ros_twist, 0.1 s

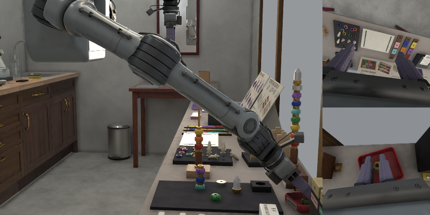R 707 -223 842, 71 8 -70, 11 -99 0, 17. L 295 445 1233, 0 0 -100, 0 100 0, 94. Base. Camera 409 -1334 1242, -9 98 -15, 100 9 0

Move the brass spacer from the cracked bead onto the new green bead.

right_twist: {linear: {x: 0.000, y: 0.000, z: 0.025}, angular: {x: 0.00, y: 0.00, z: 0.00}}
right_gripper: {position: 0.000}
left_twist: {linear: {x: 0.000, y: 0.000, z: 0.000}, angular: {x: 0.00, y: 0.00, z: 0.00}}
left_gripper: {position: 0.094}
cmd_vel: {linear: {x: 0.000, y: 0.000}, angular: {z: 0.00}}
